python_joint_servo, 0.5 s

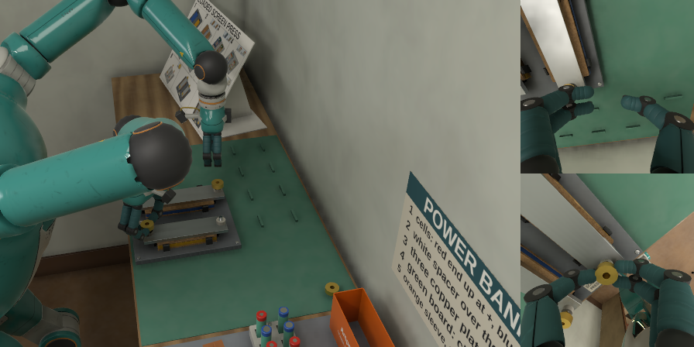R joints 134 52 -101 132 -81 65 54, 337 -58 871, 1 0 -100, -66 -75 -1, 18, tips 0 -20 129, 12 17 129, -12 13 131. L joints 142 55 -119 99 -61 63 134, 515 123 904, 0 0 -100, 24 97 -1, 33, tips 0 26 130, 12 -24 130, -12 -24 131. Torso joints 396. Base. Camera 331 -1036 1690, 20 79 -58, 97 -24 1
right.servo_j([2.335, 0.913, -1.756, 2.302, -1.415, 1.127, 0.944])
right.gripper.move(0.018)
right.move_thumb(0.000, -0.020, 0.129)
right.move_index(0.012, 0.017, 0.129)
right.move_middle(-0.012, 0.013, 0.131)
left.servo_j([2.475, 0.956, -2.069, 1.720, -1.059, 1.106, 2.330])
left.gripper.move(0.033)
left.move_thumb(0.000, 0.026, 0.130)
left.move_index(0.012, -0.024, 0.130)
left.move_middle(-0.012, -0.024, 0.131)
torso.move(0.396)
base.move(0.000, 0.000, 0.000)

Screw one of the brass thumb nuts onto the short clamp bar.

right.servo_j([2.404, 0.903, -1.835, 2.295, -1.387, 1.059, 2.114])
right.gripper.move(0.003)
right.move_thumb(0.000, -0.017, 0.128)
right.move_index(0.012, 0.013, 0.128)
right.move_middle(-0.012, 0.009, 0.129)
left.servo_j([2.478, 0.955, -2.068, 1.720, -1.059, 1.108, 2.331])
